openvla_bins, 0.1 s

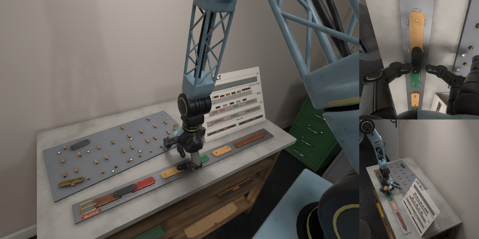R 25 164 785, -7 77 63, -49 -58 65, 28, tips 0 -27 158, 30 124 157, 0 25 160, -30 125 157. Camera 633, 6 -80 -59

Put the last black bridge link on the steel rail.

111 120 127 130 126 127 48 128 128 128 128 128 128 128 128 128 128 128 128
